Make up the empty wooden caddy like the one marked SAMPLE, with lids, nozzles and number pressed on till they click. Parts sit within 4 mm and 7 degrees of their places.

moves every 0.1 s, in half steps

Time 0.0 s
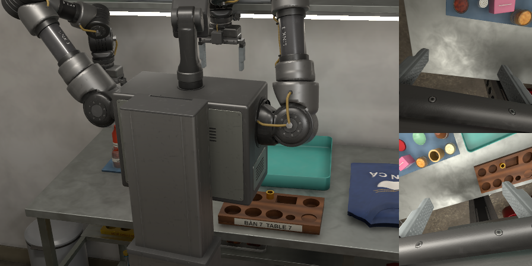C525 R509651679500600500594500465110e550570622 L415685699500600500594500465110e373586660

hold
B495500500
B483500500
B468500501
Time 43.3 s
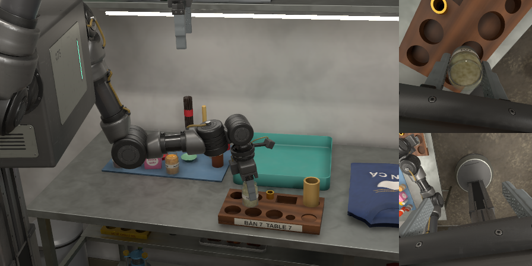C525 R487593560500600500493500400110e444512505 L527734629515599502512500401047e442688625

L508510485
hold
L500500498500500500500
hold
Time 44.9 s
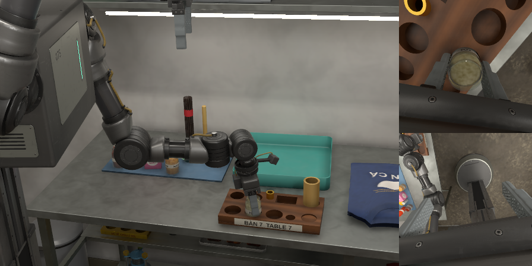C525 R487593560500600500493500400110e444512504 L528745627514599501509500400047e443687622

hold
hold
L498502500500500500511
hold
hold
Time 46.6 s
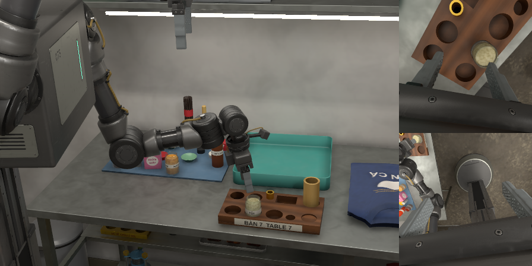C525 R487593560500600500493500400110e444512504 L523729638518598503514500401068e439688627

L453498597501486494500
L449500602501484494500
L448502604501482496500
L450504604501480496500
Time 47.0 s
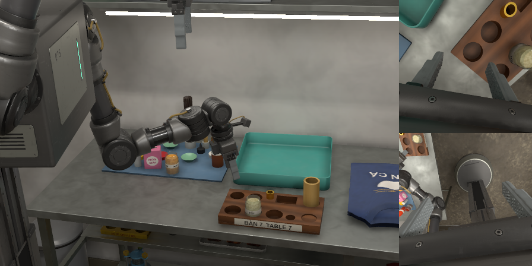C525 R487593560500600500493500400110e444512504 L513729658521598505525500403068e431690628

L450504604503478495500
L448504606503476494500
L448504606503476494500
L448504604503474495500
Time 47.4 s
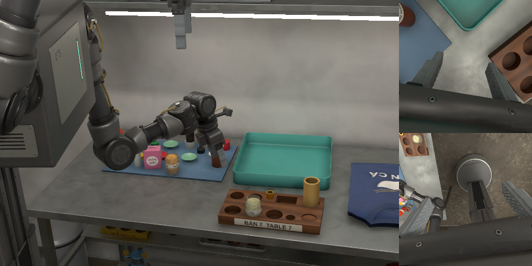C525 R487593560500600500493500400110e444512504 L503730679524597510540499409068e429691628

L448506604503474495500
L446506606505472495500
L446508604503474495500
L444508605505474495500
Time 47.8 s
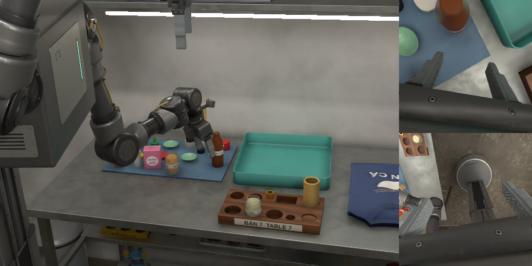C525 R487593560500600500493500400110e444512504 L492731700525596516556499417068e430690631

L443510601503476495500
L441510601506478497500
L439512601506480497500
L437516600504482497500
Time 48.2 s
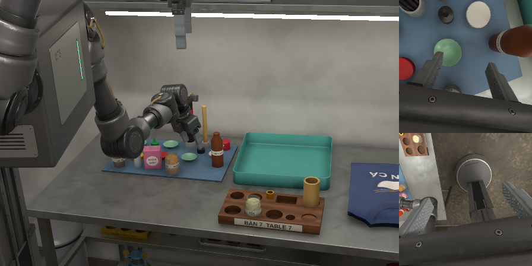C525 R487593560500600500493500400110e444512504 L480734720524594522568500427068e434689637

L437516598503486495500
L436518596504488497500e521482554
L438518591504490497500e514480559
L438518589504494499500
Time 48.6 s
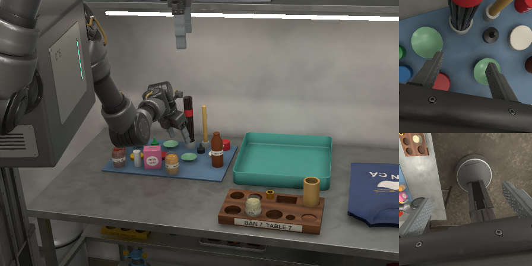C525 R487593560500600500493500400110e444512504 L468738739525593526573499432068e438685647

L444518578504496499500
L450516565502496500500
L464516547
L476514532502498500500
